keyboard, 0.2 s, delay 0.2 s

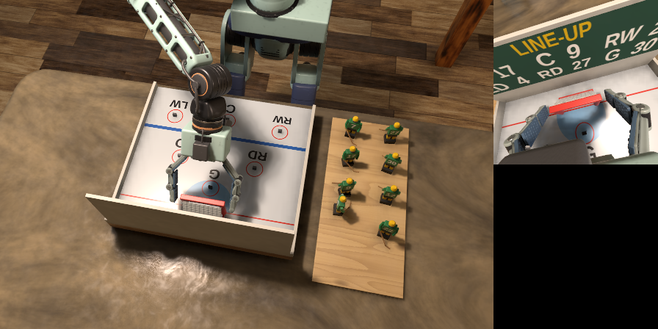R -123 913 359, -12 79 -60, -98 1 20, 124. Camera 992, -2 90 45, 100 3 0

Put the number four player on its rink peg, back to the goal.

> d1 r25 w6
